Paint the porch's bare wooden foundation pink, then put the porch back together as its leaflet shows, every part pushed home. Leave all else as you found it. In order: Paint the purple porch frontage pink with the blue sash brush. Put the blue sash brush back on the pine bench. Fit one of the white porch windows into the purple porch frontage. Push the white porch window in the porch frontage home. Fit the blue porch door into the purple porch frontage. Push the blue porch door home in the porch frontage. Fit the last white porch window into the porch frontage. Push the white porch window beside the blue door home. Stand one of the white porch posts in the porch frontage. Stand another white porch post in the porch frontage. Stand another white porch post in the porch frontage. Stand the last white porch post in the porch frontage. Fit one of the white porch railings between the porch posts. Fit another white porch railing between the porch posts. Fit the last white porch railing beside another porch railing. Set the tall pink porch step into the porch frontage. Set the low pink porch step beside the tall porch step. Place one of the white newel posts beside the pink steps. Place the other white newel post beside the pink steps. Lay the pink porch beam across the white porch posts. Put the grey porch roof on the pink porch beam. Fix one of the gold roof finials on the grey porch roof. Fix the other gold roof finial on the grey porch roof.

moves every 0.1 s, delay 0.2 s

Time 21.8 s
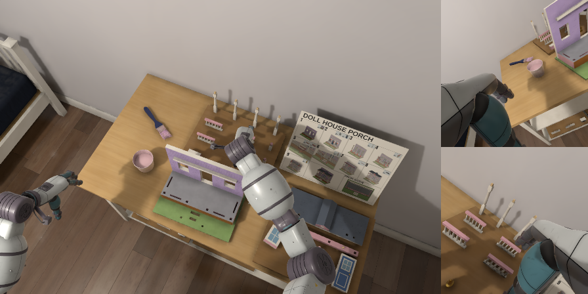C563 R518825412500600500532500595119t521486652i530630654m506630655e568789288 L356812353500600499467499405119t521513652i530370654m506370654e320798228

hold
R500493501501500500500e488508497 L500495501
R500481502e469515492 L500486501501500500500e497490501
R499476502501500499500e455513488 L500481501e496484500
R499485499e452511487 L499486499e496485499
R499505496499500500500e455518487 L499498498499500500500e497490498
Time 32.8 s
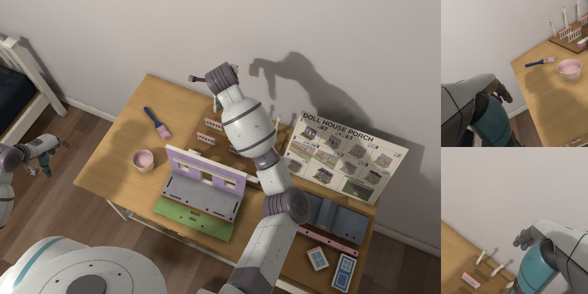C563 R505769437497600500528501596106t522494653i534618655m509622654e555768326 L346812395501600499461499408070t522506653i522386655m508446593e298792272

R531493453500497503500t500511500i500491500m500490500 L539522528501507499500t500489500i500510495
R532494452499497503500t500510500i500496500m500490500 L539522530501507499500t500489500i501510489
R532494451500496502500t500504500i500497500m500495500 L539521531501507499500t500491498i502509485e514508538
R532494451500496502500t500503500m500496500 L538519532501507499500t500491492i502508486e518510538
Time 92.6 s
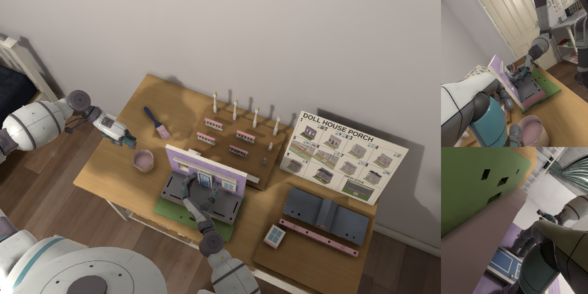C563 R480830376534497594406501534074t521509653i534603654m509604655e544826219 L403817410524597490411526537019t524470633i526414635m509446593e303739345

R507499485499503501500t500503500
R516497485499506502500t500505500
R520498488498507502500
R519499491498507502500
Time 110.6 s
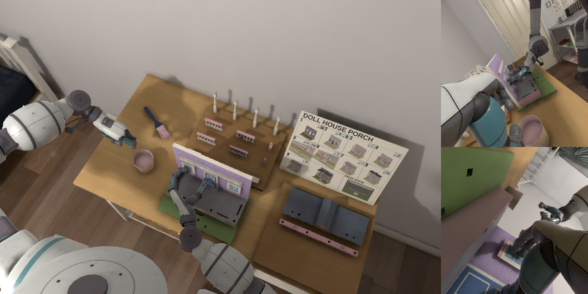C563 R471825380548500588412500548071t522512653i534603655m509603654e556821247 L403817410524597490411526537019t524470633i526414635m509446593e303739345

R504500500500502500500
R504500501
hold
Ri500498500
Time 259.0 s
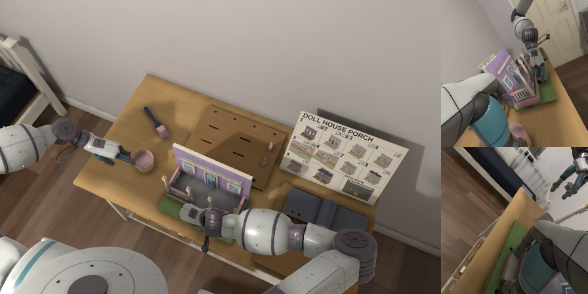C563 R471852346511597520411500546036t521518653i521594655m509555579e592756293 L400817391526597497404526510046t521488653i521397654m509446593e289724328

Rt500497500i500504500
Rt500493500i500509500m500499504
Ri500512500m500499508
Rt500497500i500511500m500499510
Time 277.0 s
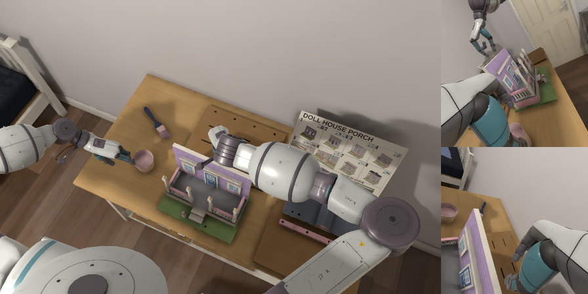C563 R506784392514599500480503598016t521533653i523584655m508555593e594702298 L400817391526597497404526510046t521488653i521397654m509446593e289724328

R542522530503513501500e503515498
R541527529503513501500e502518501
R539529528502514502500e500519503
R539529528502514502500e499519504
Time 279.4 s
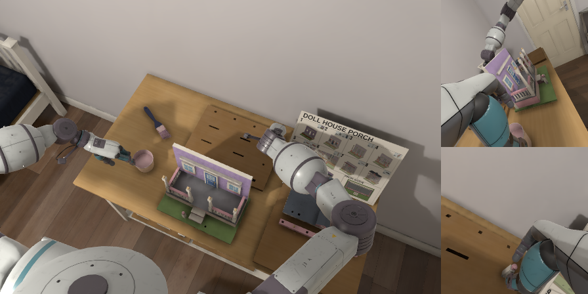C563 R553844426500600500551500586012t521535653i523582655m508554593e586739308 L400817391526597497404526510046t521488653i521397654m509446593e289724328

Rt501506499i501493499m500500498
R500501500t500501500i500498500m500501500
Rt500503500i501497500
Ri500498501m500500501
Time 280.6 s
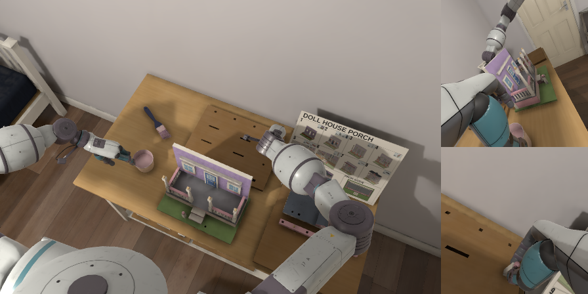C563 R553845426500600500551500586000t521543653i524571655m508555591e586740309 L400817391526597497404526510046t521488653i521397654m509446593e289724328

R500495500t501515495i502485495m500500496
R500491500m500500496
R500487500m500500496
R500486500
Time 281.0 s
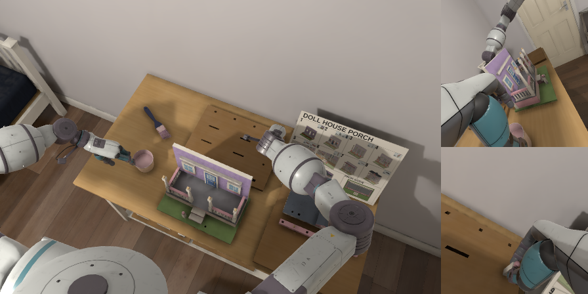C563 R553843426500600500551500586000t521544652i524571655m508555586e586739308 L400817391526597497404526510046t521488653i521397654m509446593e289724328

R500490500t502514496m500500496
hold
Rm500500497
Rm500501497
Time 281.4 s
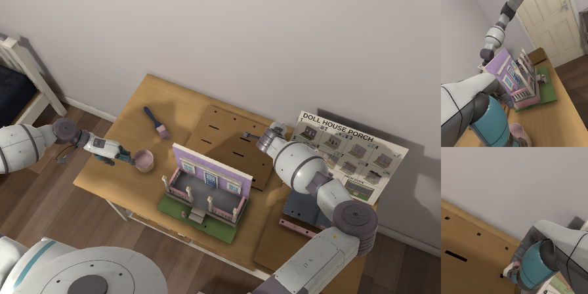C563 R553839426500600500551499586000t521544653i524571655m509555582e587737307 L400817391526597497404526510046t521488653i521397654m509446593e289724328

R500499500
R499494499500497501500
R497487498500494502500e506489494
R492477495500489502500e510482490
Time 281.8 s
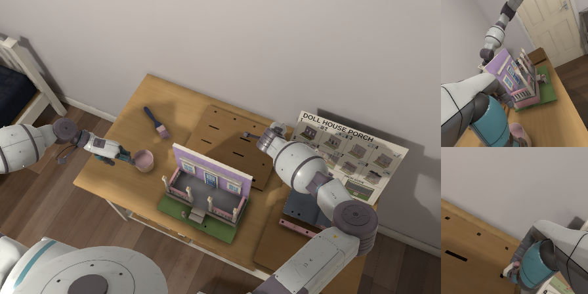C563 R553839426500600500550500587000t521544653i524571655m509556578e588737307 L400817391526597497404526510046t521488653i521397654m509446593e289724328

R485468491500485502500e513479486
R479463485500482503500e515477483
R474460481500481503500e515476481
R471460478500482503500e513476481
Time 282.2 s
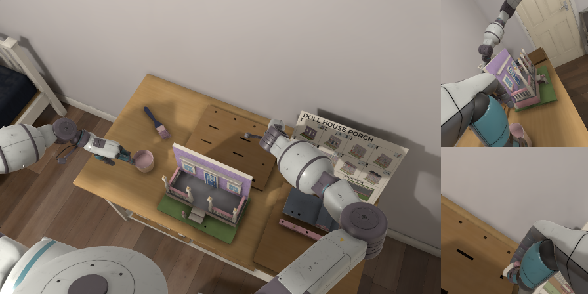C563 R547826422497600500530501595000t521544653i524571655m509556578e593728302 L400817391526597497404526510046t521488653i521397654m509446593e289724328

R469461476500482503500e511477482
R468462475500482504500e510478483
R469463474499482504500t503515495e510480484
R469464473499483503500e509481485
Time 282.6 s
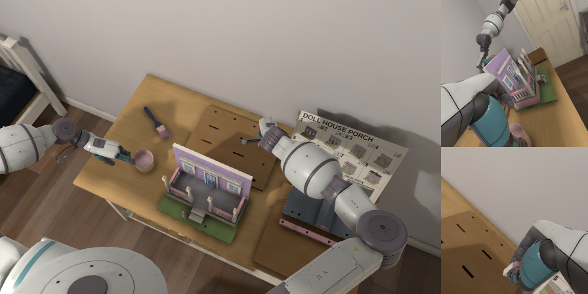C563 R535810413494600501507500600000t521544653i524571655m509556578e598718294 L400817391526597497404526510046t521488653i521397654m509446593e289723328

R469463472500483503500e507481485
R470463470500482503500e507482484
R470465469500482504500e506484484
R470468467500482504500e506487485
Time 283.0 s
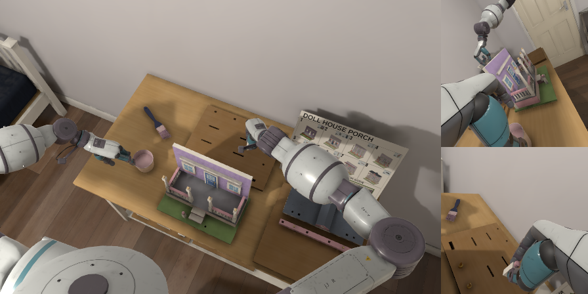C563 R522795402491600500482499598000t521544653i524571655m509556578e601710287 L400817392526597497404526510046t521488653i521397654m509446593e289724328

R471466467500481503500
R472470465500480503500
R473470465500481504500
R475475464500481504500e504496487
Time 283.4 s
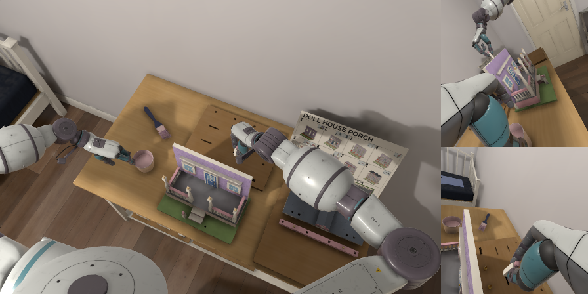C563 R508779385488599498453496588000t521544653i524571655m509556578e604706280 L400817391526597497404526510046t521488653i521397654m509446593e289724328

R477479463500481503500
R478484462501481503500
R479492461501481503500
R481501460501480503500e505511490
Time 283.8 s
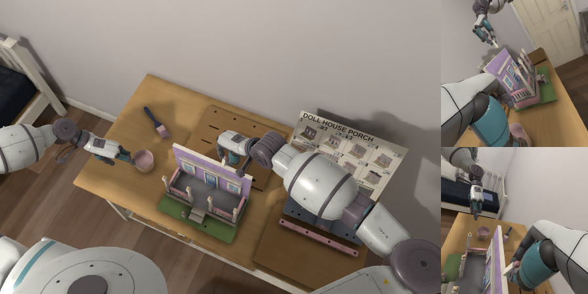C563 R498770370485599496431492572000t521544653i524571655m509556578e606705275 L400817391526597497404526510046t521488653i521397654m509446593e289723328

R482511459502481502500e504512491
R485525462502484501500e504517493
R487537465502486501500e503521495
R489546472501490500500e501522500
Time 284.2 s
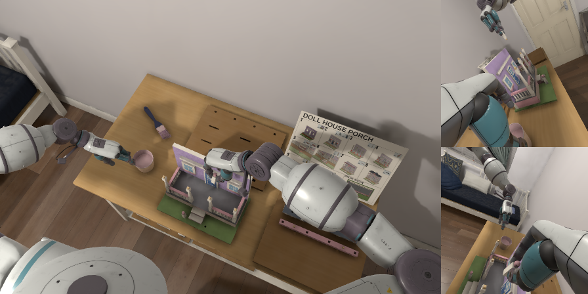C563 R490774353484599496415488551000t521544653i524571655m509556578e608711270 L400817391526597497404526510046t521488653i521397654m509446593e289724328

R491550479502494499500e500520502
R492553484e499520505
R493553487501499498500
R493553490502501497500
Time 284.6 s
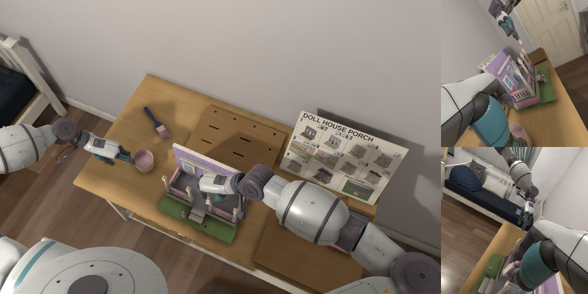C563 R486795343485599497410487541000t521544653i524571655m509556578e608720271 L400817391525597497404526510046t521488653i521397654m509446593e289724328

R493554492502503497500
R494554494502506497500
R495554496502507496500e493533507
R495552497502508496500
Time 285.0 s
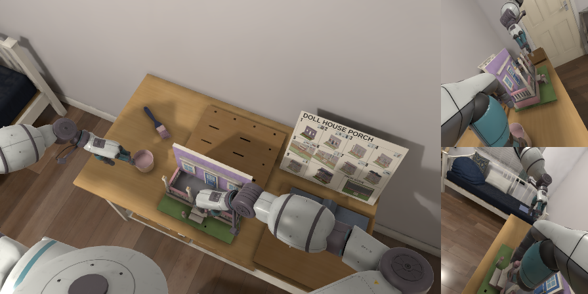C563 R483819339489599499411491545000t521544653i524571655m509556578e606731275 L400817391525597497404526510046t521488653i521397654m509446593e289724328

R496547498501509496500
R498537499501508496500
R500523501501506497500
R500511501
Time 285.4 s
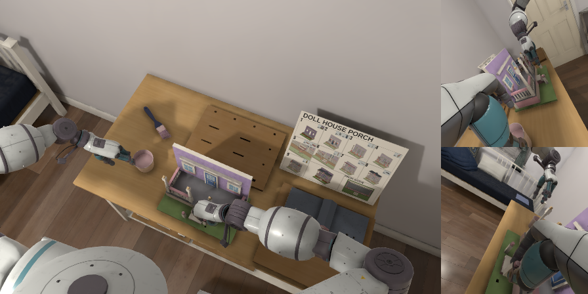C563 R482838338495600501416495555000t521544653i524571655m509556578e603747276 L400817391526597497404526510046t521488653i521397654m509446593e289724328

R500504500501501499500
hold
hold
R500503500501500501500
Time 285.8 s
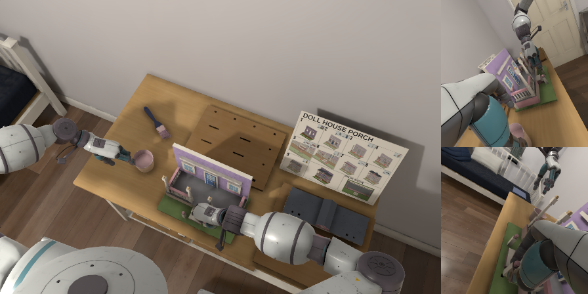C563 R482841339497600502418496557000t521544653i524571655m509556578e602750275 L400817391526597497404526510046t521488653i521397654m509446593e289724328

R500505499501499501500
R500505499501499501500
R500504500
R500504500
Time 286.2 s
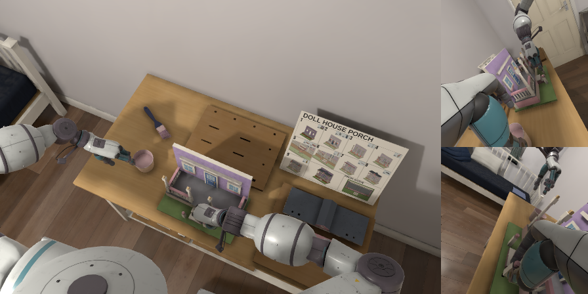C563 R481843338496600503417495556000t521544653i524571655m509556578e602751274 L400817391526597497404526510046t521488653i521397654m509446593e289724328

R500503500
R500503500
R500503500
hold
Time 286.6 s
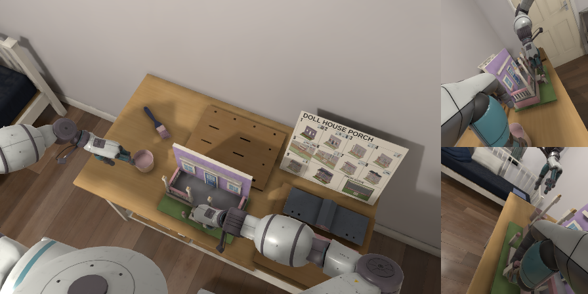C563 R481844338495600503417494556000t521544653i524571655m509556578e602752274 L400817391526597497404526510046t521488653i521397654m509446593e289724328

hold
hold
R500501500
R500503501499499500500
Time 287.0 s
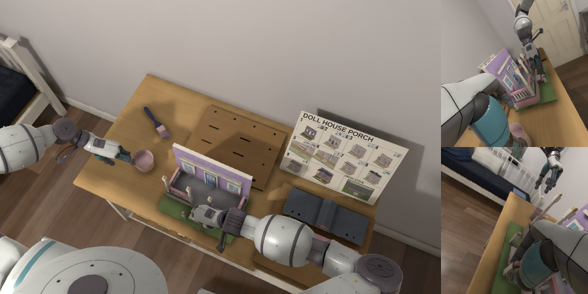C563 R481845338495600503417494556000t521544653i524571655m509556578e602752274 L400817391526597497404526510046t521488653i521397654m509446593e289724328

R500504501t504514496
R500503500t503511497i502489496
Rt501504499i501496499
Rt499500500i500501500
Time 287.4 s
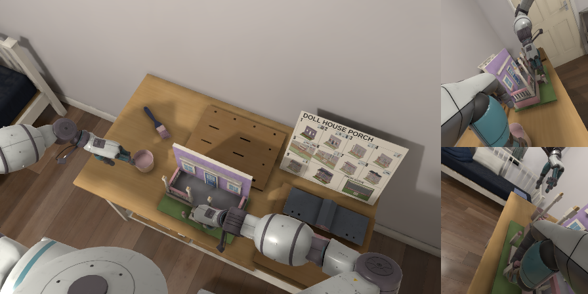C563 R481846339495600502417495555000t522544653i524571655m509556578e601752275 L400817391526597497404526510046t521488653i521397654m509446593e289724328

Rt500499500
Rt500499500
R500500501t500499500i499500500
Rt500497500i499503500
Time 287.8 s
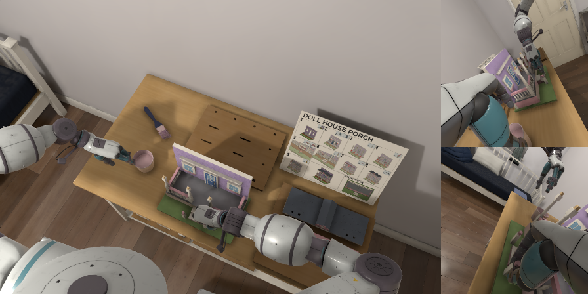C563 R481846338495600502417495555002t521542653i524573655m509556578e601752275 L400817391526597497404526510046t521488653i521397654m509446593e289724328

Rt500495500i499507500m500498503
Rt500495500m500499505
Rt501498500i500503500m500499510
hold
